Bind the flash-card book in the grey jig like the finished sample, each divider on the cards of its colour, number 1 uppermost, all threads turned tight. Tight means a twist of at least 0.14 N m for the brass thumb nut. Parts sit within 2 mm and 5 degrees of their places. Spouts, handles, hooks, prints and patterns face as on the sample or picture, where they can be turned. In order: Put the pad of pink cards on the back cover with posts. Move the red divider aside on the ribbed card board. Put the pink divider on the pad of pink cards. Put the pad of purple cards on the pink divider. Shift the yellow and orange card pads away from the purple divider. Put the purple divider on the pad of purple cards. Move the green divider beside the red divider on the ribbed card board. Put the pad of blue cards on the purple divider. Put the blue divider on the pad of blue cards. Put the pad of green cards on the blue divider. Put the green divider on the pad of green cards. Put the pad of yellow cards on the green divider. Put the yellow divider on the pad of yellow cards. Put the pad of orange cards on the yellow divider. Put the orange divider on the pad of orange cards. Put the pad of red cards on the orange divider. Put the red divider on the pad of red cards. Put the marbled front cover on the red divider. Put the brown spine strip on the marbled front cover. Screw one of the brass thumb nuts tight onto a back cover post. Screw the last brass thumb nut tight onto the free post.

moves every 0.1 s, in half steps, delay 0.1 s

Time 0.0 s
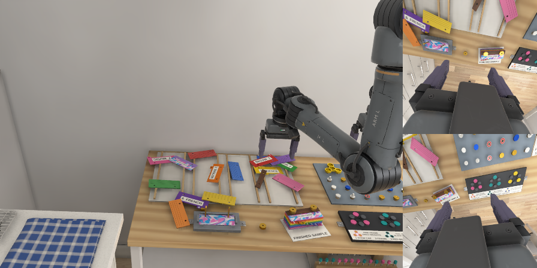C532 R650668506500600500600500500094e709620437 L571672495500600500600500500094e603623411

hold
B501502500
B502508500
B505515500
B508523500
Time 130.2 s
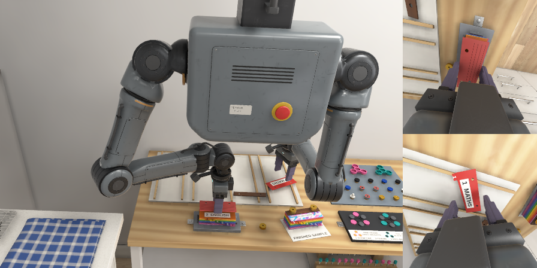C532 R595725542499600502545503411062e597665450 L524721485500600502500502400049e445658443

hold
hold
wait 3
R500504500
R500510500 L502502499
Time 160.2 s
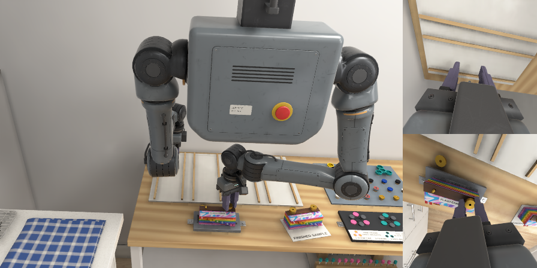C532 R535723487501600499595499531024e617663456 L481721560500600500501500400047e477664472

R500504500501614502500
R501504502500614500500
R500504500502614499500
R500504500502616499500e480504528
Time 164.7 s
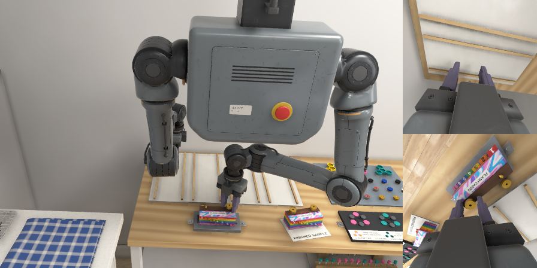C532 R535723488500600501407500537035e610663448 L481721560500600500501500400047e477664472

R499500498500388500500
R502500499500388500500
R501500502499390498480e475502496
R500500500499392498500e485500498
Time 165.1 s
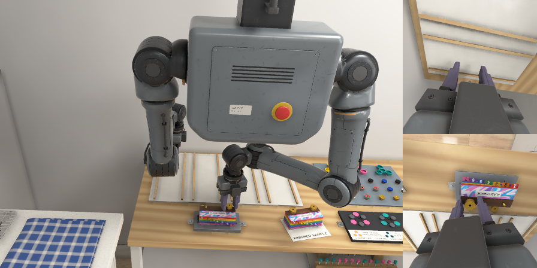C532 R535723488500600500411500454035e605664447 L481721560500600500501500400047e477664472

R499500498500408500500e496500501
R500502500500438500500
R500502500500470500500e502500499
R500500500500498500500
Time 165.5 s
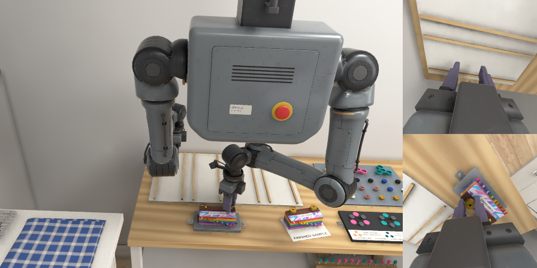C532 R535723488500600501450500414024e604664447 L481721560500600500501500400047e477664472

R500500500500530500500
R500500500500566500500
R500500500500592500500
R500500500500604500500
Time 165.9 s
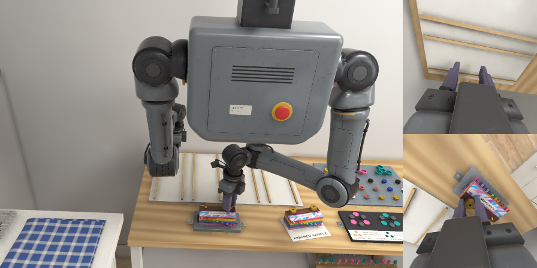C532 R535723488500600500432500426024e606664447 L481721560500600500501500400047e477664472

R500500500500610500500
R500500500500612500500
R500500500501612502500
R500500500501612502500
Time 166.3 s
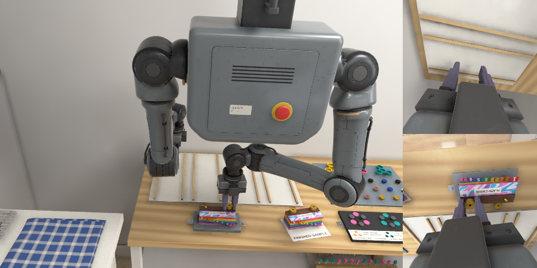C532 R535723488500600500400500499024e611663448 L481721560500600500501500400047e477664472

R500500500500612500500
R500500500500614500500
R500500500501612502500
R500500500501612502500
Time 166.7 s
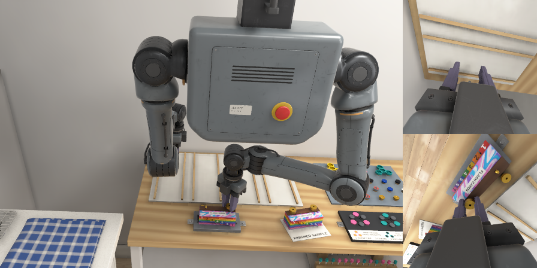C532 R535724488501600500435500576024e615663449 L481721560500600500501500400047e477664472

R500500500501614502500
R500500500500612500500
R500500500500612500500
R500500500501612502500
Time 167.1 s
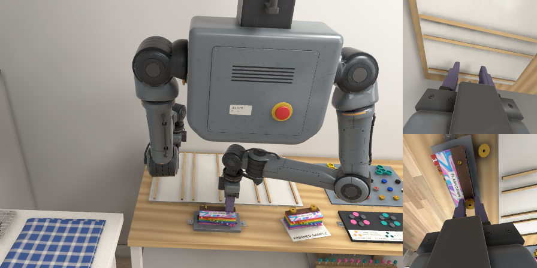C532 R535724488500600500525500597024e618662452 L481721560500600500501500400047e477664472

R498500501501612502500
R498500501500612500500
R500500500500614500500
R500500500500614500500
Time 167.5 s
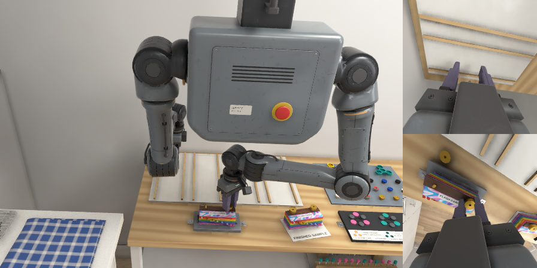C532 R535724488500600500590500544024e618663455 L481721560500600500501500400047e477664472

R500500500500612500500
R498500501501612502500
R500500500501612502500
R500500500500610500500
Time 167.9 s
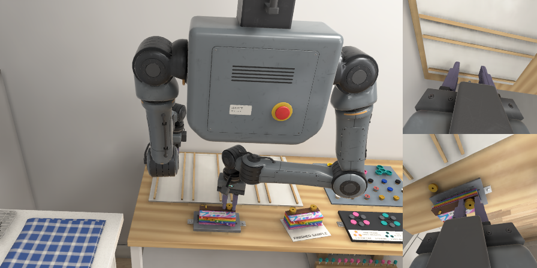C532 R535724487500600500596500471024e616663458 L481721560500600500501500400047e477664472

R498500501500586500500
R498500501500542500500
hold
hold
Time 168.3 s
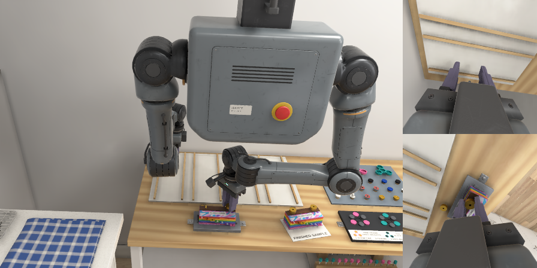C532 R535724488500600500562500422024e614664461 L481721560500600500501500400047e477664472

R500500500500522500511
R500500500500540500500
R500500500500530500500
hold
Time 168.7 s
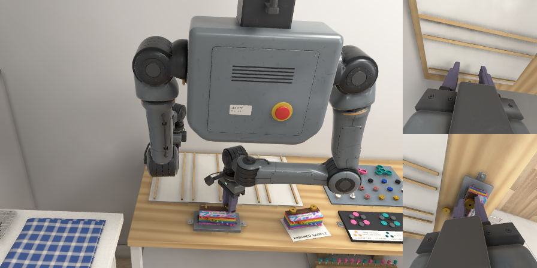C532 R535724488500600500549500413024e614664462 L481721560500600500501500400047e477664472

R500500500500494500500
R500500500500478500500
R500500500500448500500
R500500500500418500500
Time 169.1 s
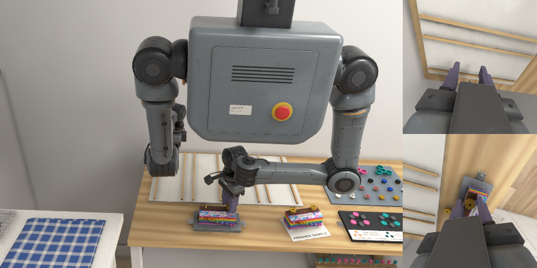C532 R535724488500600500556500417035e614664461 L481721560500600500501500400047e477664472

R502500499500400500500
R500500500500392500500
R500500500500388500500
R500500500500388500500
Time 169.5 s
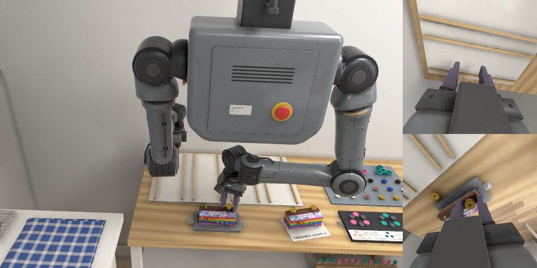C532 R535724488500600500598500479035e617663457 L481721560500600500501500400047e477664472

R500500500500388500500
R500500500500388500500
R500498500500388500500
R500500500499386498500
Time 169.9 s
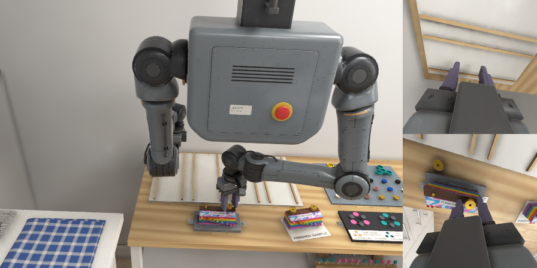C532 R535724488500600501586500552035e618662454 L481721560500600500501500400047e477664472

R500500500499388498500
R499500498500388500500
R500500500500388500500
R500500500500388500500
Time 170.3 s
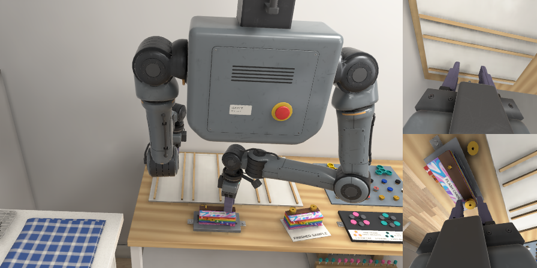C532 R535724487500600500506500600035e617662451 L481721560500600500501500400047e477664472

R499500498500386500500
R500500500500388500500
R501500502499388498500
R500500500499388498500
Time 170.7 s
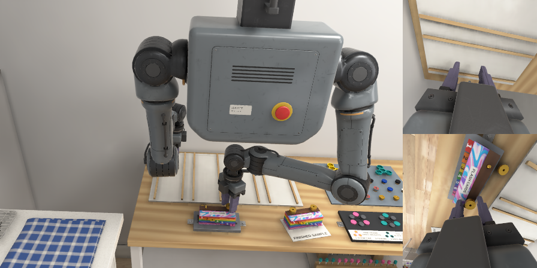C532 R535724488500600501436499577035e615663449 L481721560500600500501500400047e477664472

R499500498500388500500e487502498
R500500500500388500500
R501500502500388500500
R499500498500388500500
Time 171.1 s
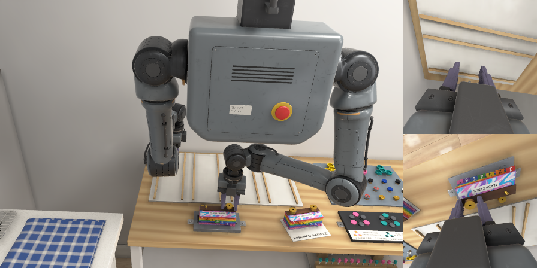C532 R535724488500600500400500491035e610663448 L481721560500600500501500400047e477664472

R499500498500388500500
R500500500500394500480
R500500500499416498500
R500500500499444498500e487500498
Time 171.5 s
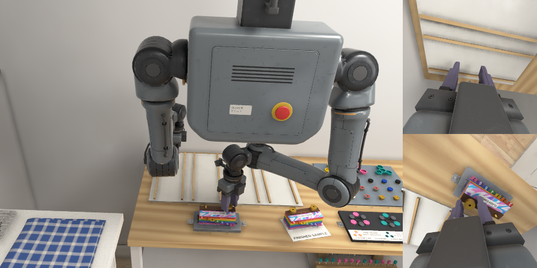C532 R535724488500600500438500421035e604664447 L481721560500600500501500400047e477664472

R500500500500474500500
R502500499500502500500
R500500500500540500500
R500500500500572500500
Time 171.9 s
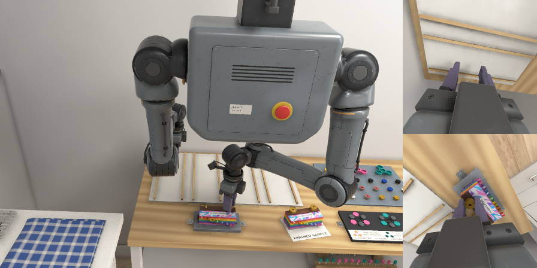C532 R535723488500600500451500413024e604664447 L481721560500600500501500400047e477664472

R500500500500594500500
R500500500500608500500
R500500500500612500500
R500500500500612500500
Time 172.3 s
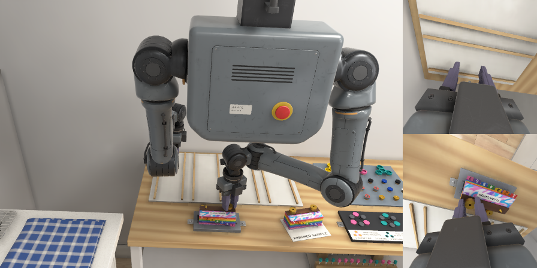C532 R535724488500600500408500462024e609663447 L481721560500600500501500400047e477664472

R500500500500612500500
R500500500500612500500
R500500500500612500500
R500500500500612500500
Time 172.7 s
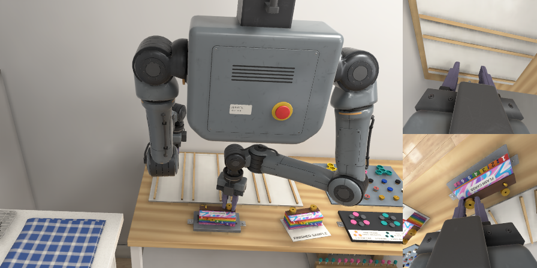C532 R535724488500600500416500554024e615662448 L481721560500600500501500400047e477664472

R500500500500614500500
R500500500500614500500
R498500501500612500500
R498500501500612500500
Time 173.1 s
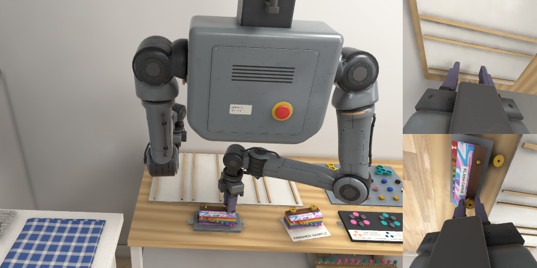C532 R535724487500600500476500597024e617662450 L481721560500600500501500400047e477664472

R498500501500612500500
R500500500500612500500
R500500500500612500500
R500500500500612500500
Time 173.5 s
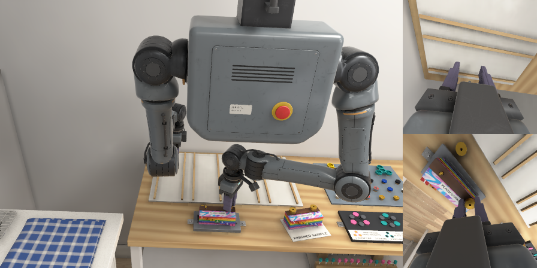C532 R535724488500600500558500581024e618662452 L481721560500600500501500400047e477664472

R500500500500614500500
R500500500500612500500
R500500500500612500500
R500500500500612500500
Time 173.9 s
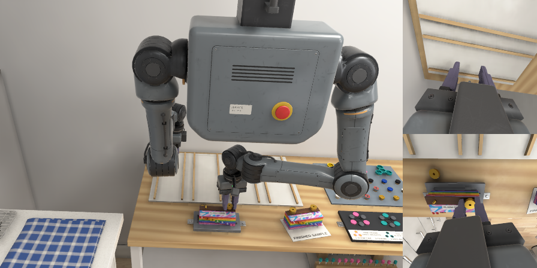C532 R535724488500600500600500509024e617663456 L481721560500600500501500400047e477664472

R500500500500612500500e485506532
R500500500500608500510
R498498501500592500500
R500498500500572500500
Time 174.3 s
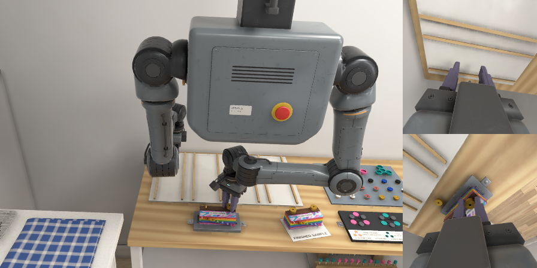C532 R535724488500600500573500432024e614664461 L481721560500600500501500400047e477664472

R500500500500540500500
hold
R499500498500502500500
hold
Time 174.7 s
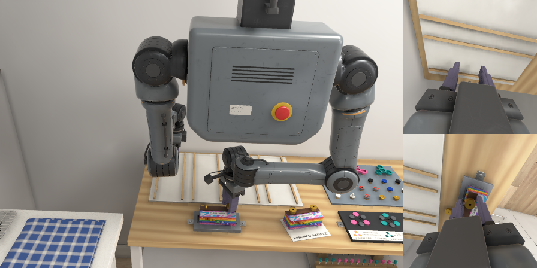C532 R535724488500600500546500411034e613664463 L481721560500600500501500400047e477664472

hold
hold
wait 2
R500500500500498500500
R500500500500488500500
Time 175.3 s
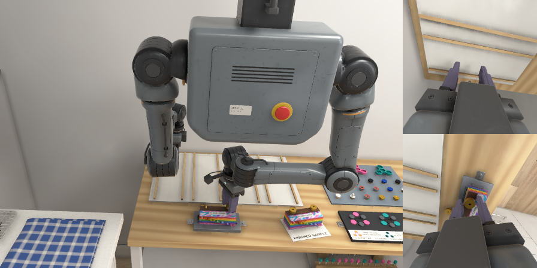C532 R535723488500600500546500411034e613664463 L481721560500600500501500400047e477664472

R500500500500456500500
R500500500500424500500
R503500500500404500500
R500500500500394500500
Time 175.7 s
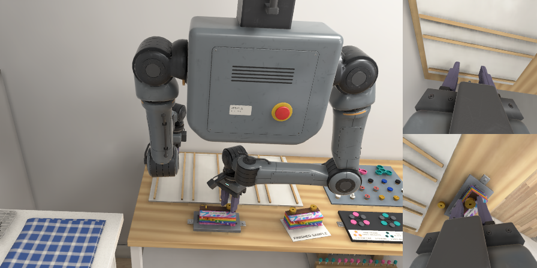C532 R535724488500600500577500437034e614664461 L481721560500600500501500400047e477664472

R500500500500390500500
R500500500500388500500
R500500500500386500500
R500500500500388500500
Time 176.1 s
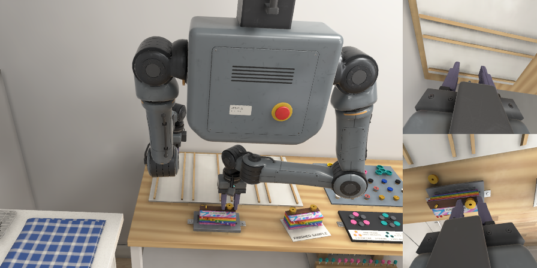C532 R535724488500600500599500516034e617663457 L481721560500600500501500400047e477664472

R500500500500388500500
R500500500500388500500
R500500500500388500500
R500500500500388500500
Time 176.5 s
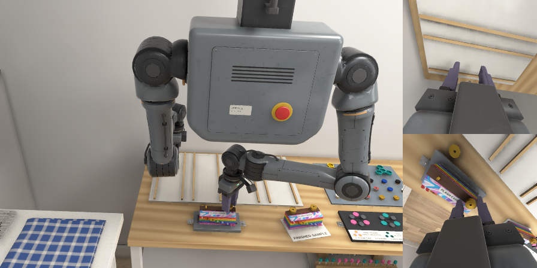C532 R535724488500600500543500590034e618663453 L481721560500600500501500400047e477664472

R500500500500388500500
R500500500500386500500
R500500500500386500500
R499500498500388500500
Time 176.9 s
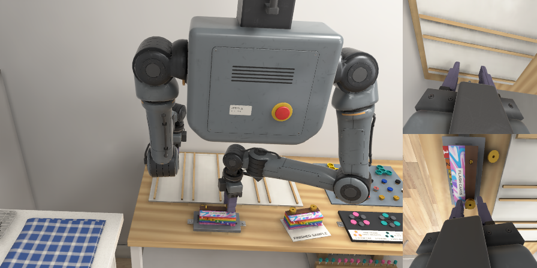C532 R535724488500600500459500591034e617663450 L481721560500600500501500400047e477664472

R500500500500388500500
R500500500499388498500
R500500500500388497500
R499500498500388500500
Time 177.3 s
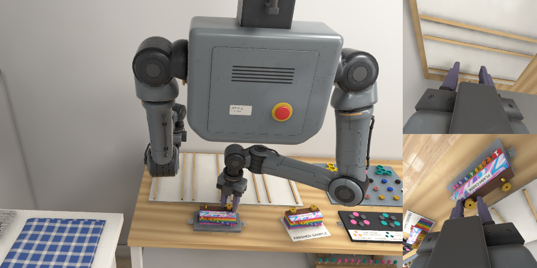C532 R535724487500600500408500539034e614663448 L481721560500600500501500400047e477664472

R500500500500388500500
R500500500500388500500
R498500501500388500500e477500499
R500500500500392500480
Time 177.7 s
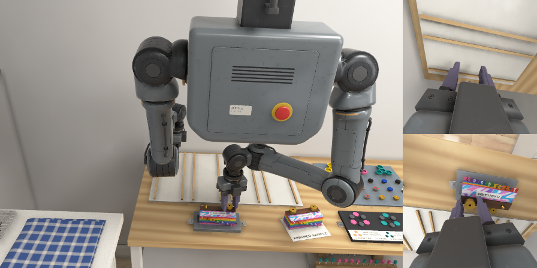C532 R535724488500600501410500456034e609664448 L481721560500600500501500400047e477664472

R500500500499410498500
R500500500499432498500
R499500498500464500500
R500500500500496500500
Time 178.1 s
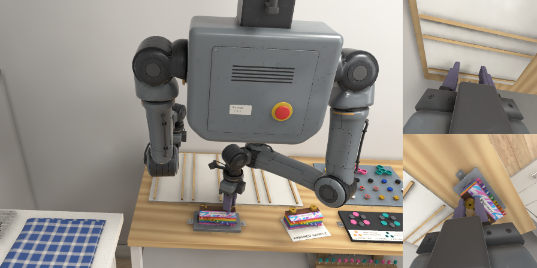C532 R535724488500600500453500412024e604664447 L481721560500600500501500400047e477664472

R500500500500530500500
R500500500500562500500
R500500500500588500500
R500500500500604500500
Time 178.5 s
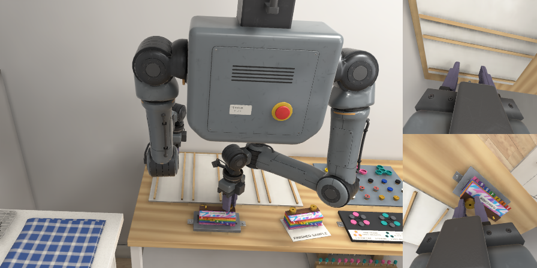C532 R535724488500600500428500431024e606664447 L481721560500600500501500400047e477664472

R500500500500612500500
R500500500500614500500
R500500500501612502500
R500500500501612502500
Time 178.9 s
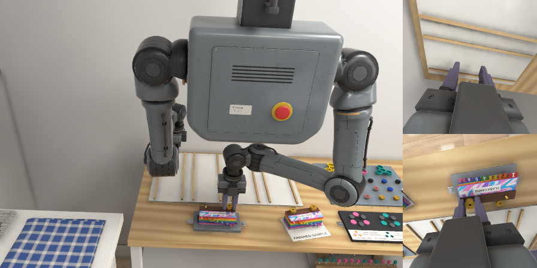C532 R535724488500600500402500519024e612663448 L481721560500600500501500400047e477664472

R500500500500612500500
R500500500500612500500
R500500500501612502500
R500500500501612502500
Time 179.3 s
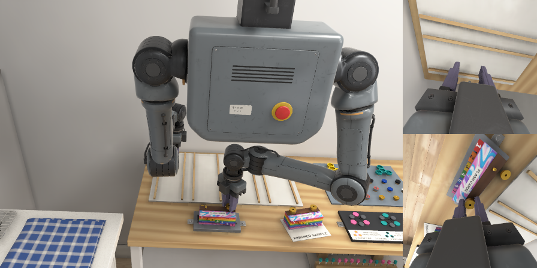C532 R535724488500600500441500581024e615663449 L481721560500600500501500400047e477664472

R500500500500612500500
R500500500500614500500
R500500500500614500500
R500500500500612500500
